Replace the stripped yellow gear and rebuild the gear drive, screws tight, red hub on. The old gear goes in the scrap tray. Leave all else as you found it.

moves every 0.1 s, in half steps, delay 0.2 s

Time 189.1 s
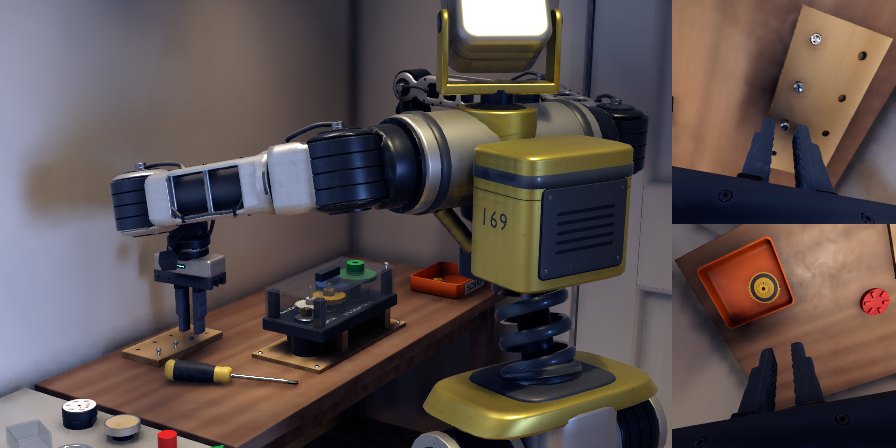C514 R540609734500600500432500427016e589557682 L445648651500600500411500546019e442577581

hold
hold
L499500498500500500481
hold
L500500500
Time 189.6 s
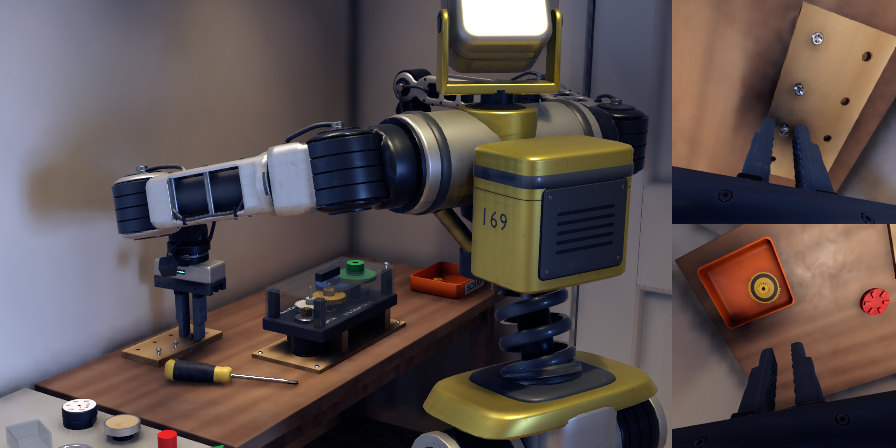C514 R540609734500600500432500427016e589557682 L445649651500600500411500546018e442578581

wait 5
L498500501
hold
hold
hold
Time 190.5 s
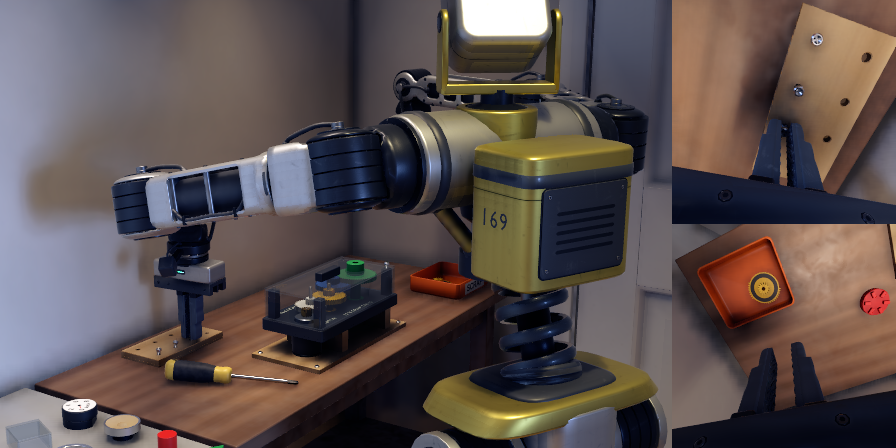C514 R540609734500600500432500427016e589557682 L444649651500600500411500546008e442578581

L500486500
L502470499500498500500
L512456505500484500500
L526452514500468500500
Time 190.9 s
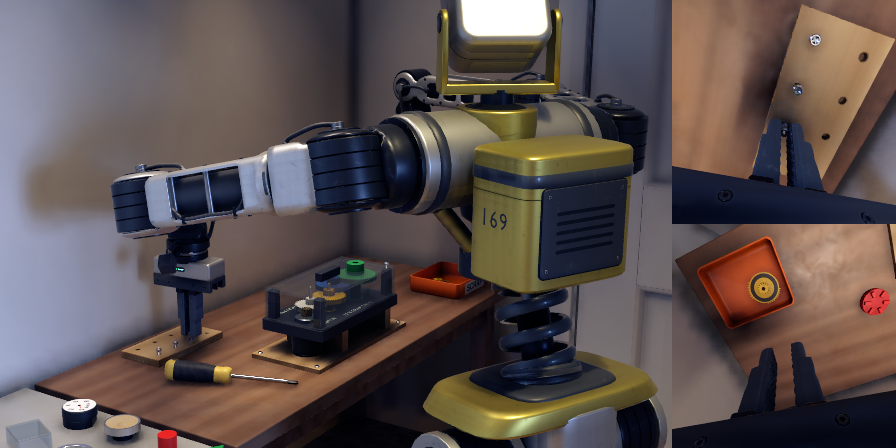C514 R540609734500600500432500427016e589557682 L445646651500600500411500546008e442576581

L549454528500440500500
L570460539500412500500
L580462545500400500500
L582462544500396500500
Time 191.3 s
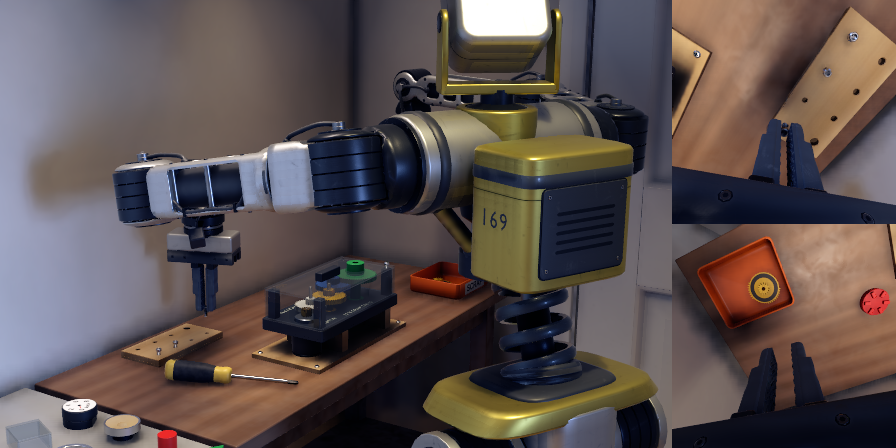C514 R540609734500600500432500427016e589557682 L455636657500600500400500503008e444573586

L582460544500396500500e535484555
L583460546499396498500e540480556
L583462546499394498500e546486556
L581462547500394500500
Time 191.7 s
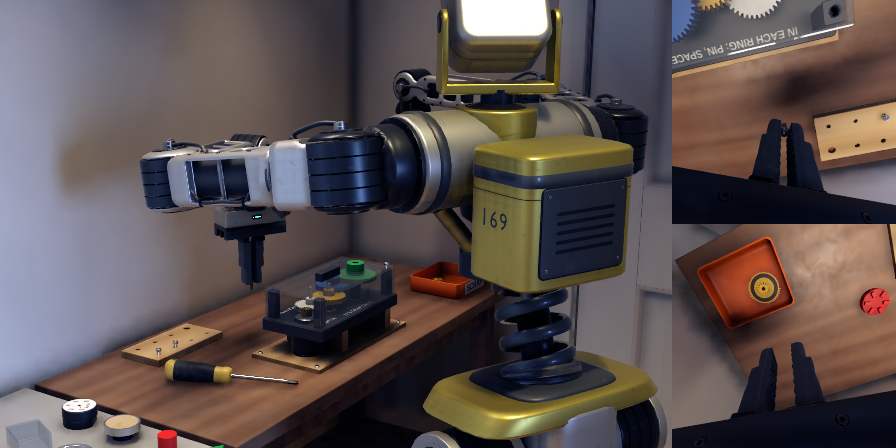C514 R540609734500600500432500427016e589557682 L473627667500600500427500432008e452570598

L580460545500394500500
L580462543500396500500
L577468542500402500500
L571474541500408500500
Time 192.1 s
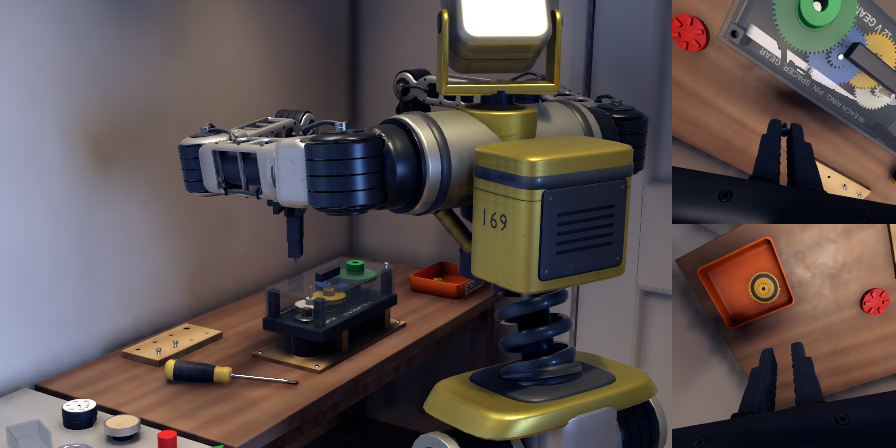C514 R540609734500600500432500427016e589557682 L491618676501600500498500400008e464567610

L561486536500418500500
L548500526502432499500
L529516517502460499500
L512528507
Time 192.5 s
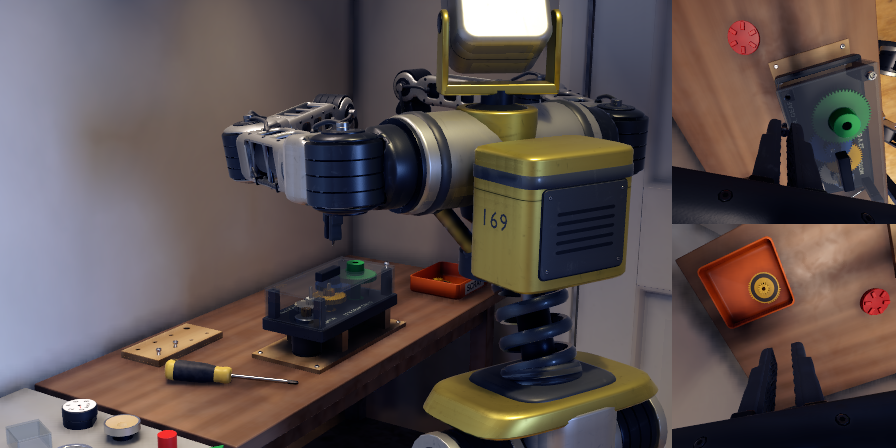C514 R540609734500600500432500427016e589557682 L505615684500600500557500418008e477565617

L504520501500498500500
L500506500
L500500500
hold
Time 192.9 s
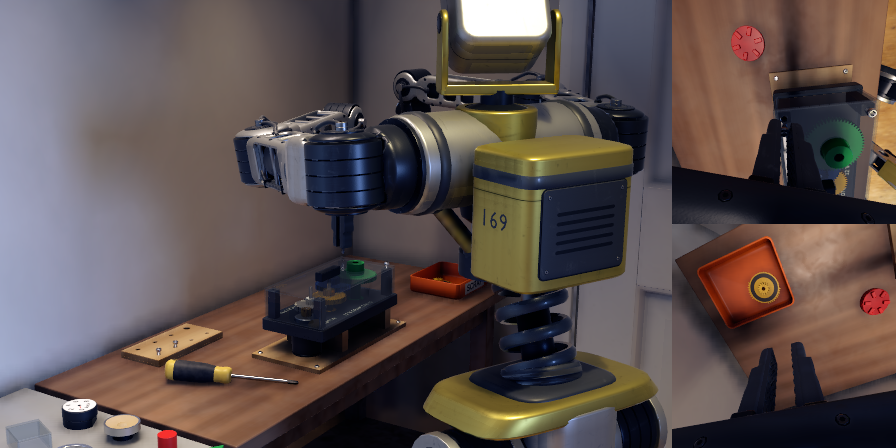C514 R540609734500600500432500427016e589557682 L507619685500600500562500421008e479567618

hold
L500506500
L501510502
L501512502
L500510500
L500510500
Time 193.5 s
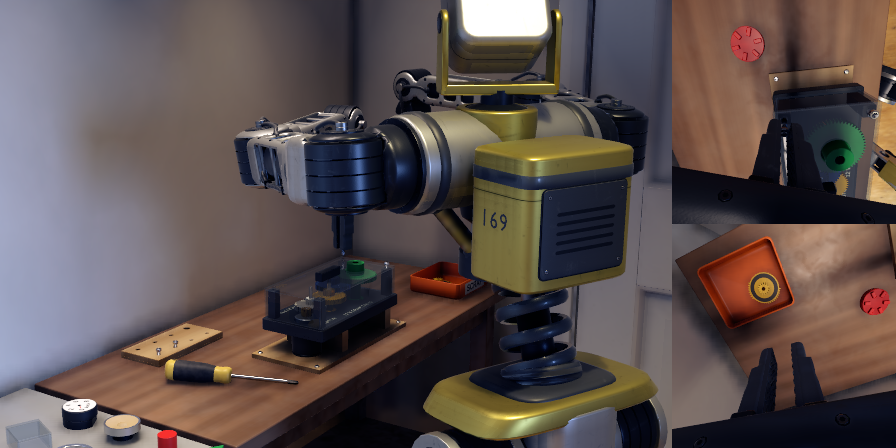C514 R540609734500600500432500427016e589557682 L507620685500600501562500421008e480568618

L500512500
L500512500
L500512500
L500508500
